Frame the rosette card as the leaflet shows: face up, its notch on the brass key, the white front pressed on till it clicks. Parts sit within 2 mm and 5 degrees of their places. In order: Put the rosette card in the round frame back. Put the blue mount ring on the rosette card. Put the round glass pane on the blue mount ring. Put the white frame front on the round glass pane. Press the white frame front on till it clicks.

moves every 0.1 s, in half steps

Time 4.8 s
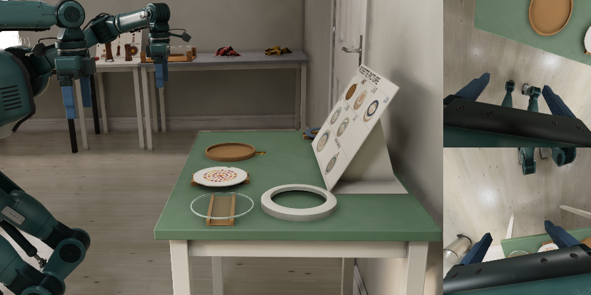C518 R414563520500600500502500600110e350507482 L452566631500600499497499400110e398524681

R500500500500500500460 L500500500500500500460
R500504500500504500460 L497502497500492500460
R499508501500508500460 L493508490501478499460
R497516503500516500460 L488514481501458499460
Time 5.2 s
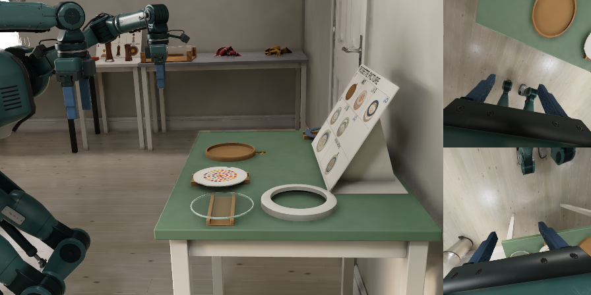C518 R414564520500600500507500600081e350507482 L451567629501600500509500400083e398524681

R497522506500524500460 L484520474500440500460
R495526507500528500500 L480524469500430500467
R495526507500528500500 L479526468500428500500
R494526505500528500500 L479524468500426500500e498488489
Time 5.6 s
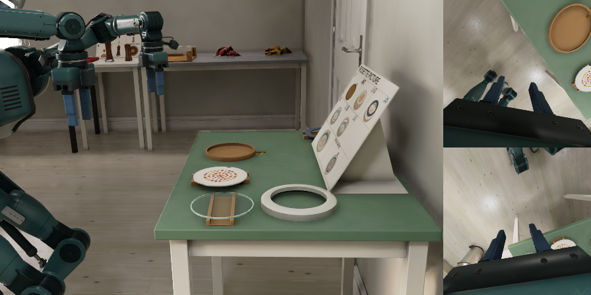C518 R413570522500600500528500596046e350507483 L446573622500600500559500419047e398524680

R494526505500528500500 L479524468500426500500
R495526507500528500500 L479524468500426500500
R495526507500530500500 L479526468499426499500
R495526507500528500500 L480524469499426499500
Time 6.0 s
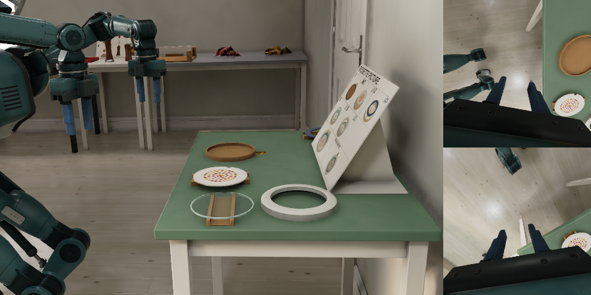C518 R412576523500600500549500587046e350506484 L442578615500600500593500463046e398521676

R495526507500528500500 L479524468500426500500e499488482
R495528507500530500500 L479524468500426500500e498484477
R494528505500528500500 L480524469499426499500e500486479
R494526505499528499500e506502500 L479524468499426499500e500488476
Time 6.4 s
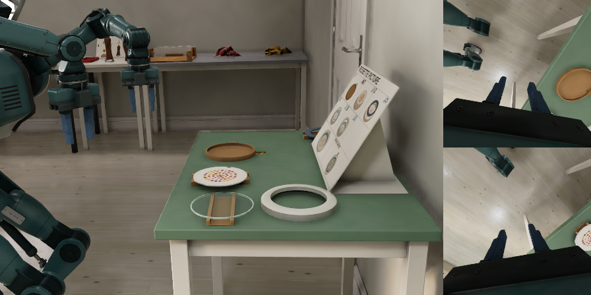C518 R411581525500600500565500576046e351505485 L438583609500600500599500513046e398519672

R495526507499528499500e507512493 L479524468500426500500e500488473
R495526507501528499500e509512495 L479526468500426500500
R495526507500528500500e508504500 L479524468499426499500
R495526507500528500500e510498505 L479524468499428499500
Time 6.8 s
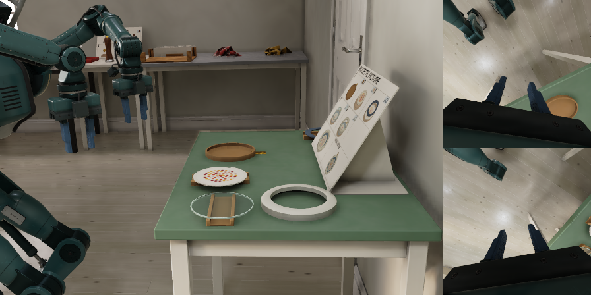C518 R410587526500600500580500560046e353507484 L433589601500600500576500565046e398516665

R495526507500528500500e510502502 L480524469500428500500
R495528507500528500500e512512495 L479524468500426500500
R495528507500528500500e512514495 L479526468500426500500
R495526507501528499500 L479526468500426500500
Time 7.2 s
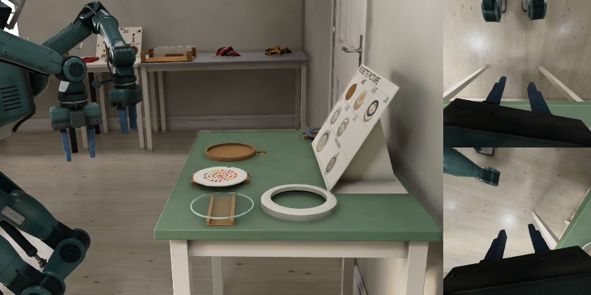C518 R409593528500600500591500541046e356508484 L428594594500600500530500595046e397513657

R494526508500528500500e511504500 L479524468499426499500
R495526507500528500500e513512496 L479522468499426499500
R495526507500528500500e513512496 L480524469500426500500
R494526505500528500500 L480526469500428500500
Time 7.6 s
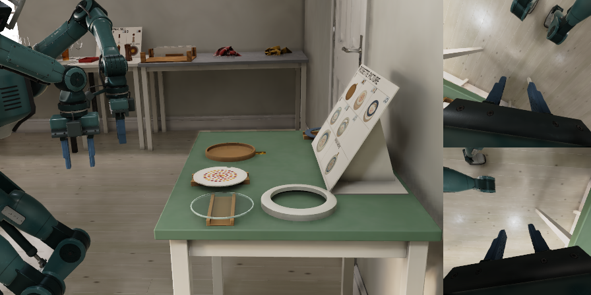C518 R407600530500600500599500517046e359510484 L423600586500600500467500594046e396511648

R495528507500528500500e513506502 L479524468500426500500
R495526507500528500500e513516496 L479524468500426500500e492500459
R495526507501528499500e513514496 L480524467500428500500e501512469
R495528507500530497500e514506503 L479526468500426500500e508518476
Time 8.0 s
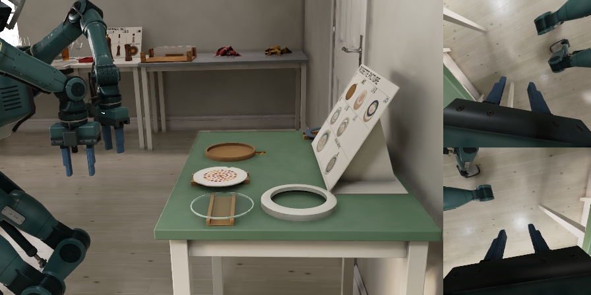C518 R406606531500600500600500495046e362512484 L419606579500600500421500562046e394511638

R494528505500530500500e517508504 L477526469500426500500e507518475
R494522505500524500500e513514496 L484520474501438499500e498510472
R497516506500516500500e509516495 L487514480500454500500
R497510503500510500500e504512496 L492508488499474499500
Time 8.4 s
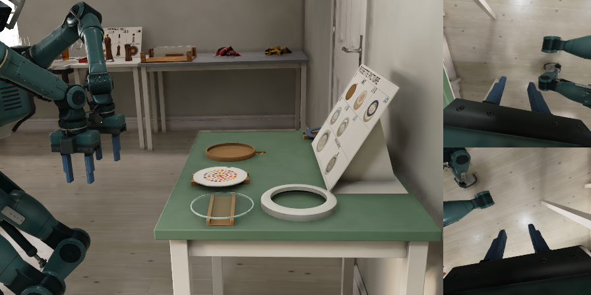C518 R406610532500600500598500478046e365515484 L415610573500600500403500524046e394514633

L497504497499490499500
R500500500 L500500500500498500500
hold
hold
B501499501
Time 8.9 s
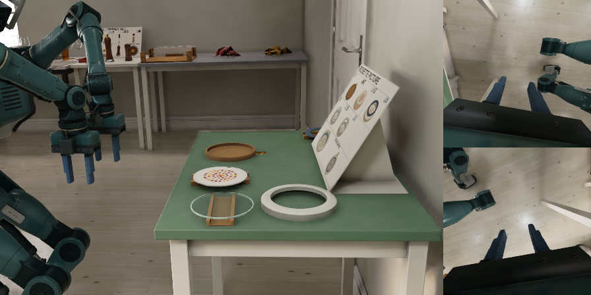C518 R406610532500600500597500477046e365515484 L415610573500600500403500522046e394513632

B505495505
B511490511
B516486516
B520482520
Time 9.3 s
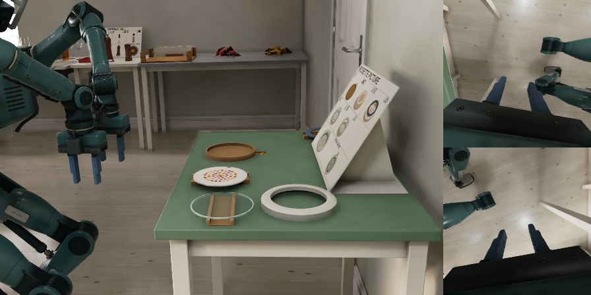C518 R412610531500600500598500480046e372515481 L420610572500600500402500519046e397513630

B525478524
B529474528
B532471532
B535469535
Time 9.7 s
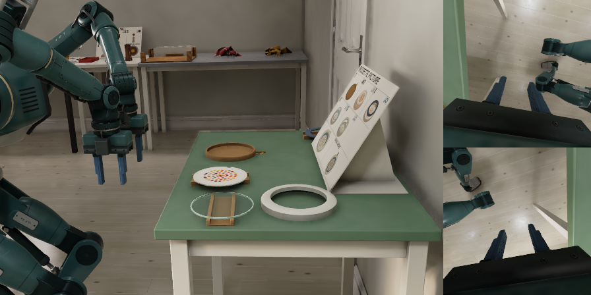C518 R429610528500600500599500489046e395515475 L434610570500600500401500511046e406513625

B537468536
B539466538
B540465539
B540465539
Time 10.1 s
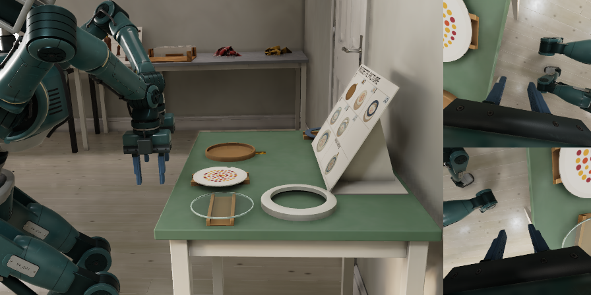C518 R454610526500600500600500501046e426515470 L454610568500600500400500499046e419513620

B539466538
B538467537
B536468536
B533470533
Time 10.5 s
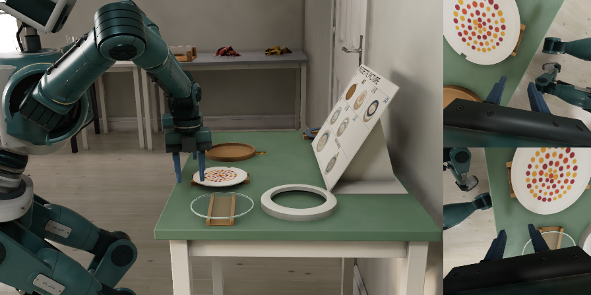C518 R478610527500600500599500512046e456515468 L473610569500600500401500488046e433513617

B530473530
B527477526
B523480522
B517484517
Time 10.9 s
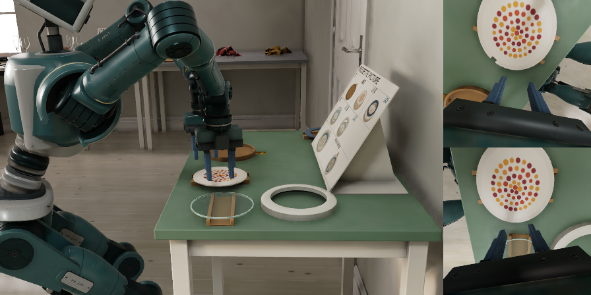C518 R495610530500600500598500520046e479515469 L487610571500600500402500479046e443513615

B512488513
B507493508
hold
hold
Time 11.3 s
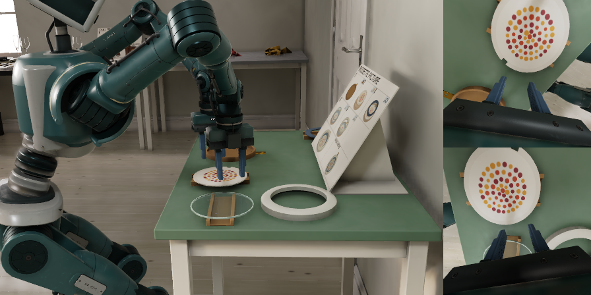C518 R501610531500600500597500523046e486515469 L491610572500600500403500477046e446513615

L499500499
R494508497 L499508496
R490516495 L499516493
R489522494 L499524490
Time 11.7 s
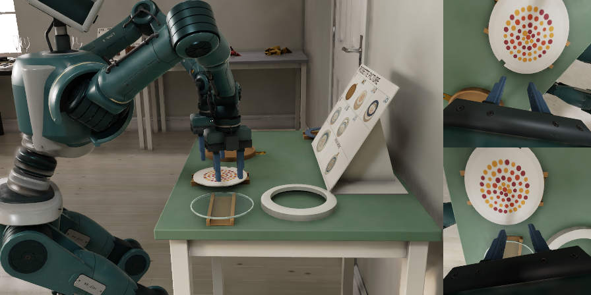C518 R499612530500600500597500523046e486516469 L490612571500600500403500477046e446514614

R490526495 L500526492500502500500
R494522497 L500522497
R497514500 L499514499e507514507
R500506506 L500506494e508514509
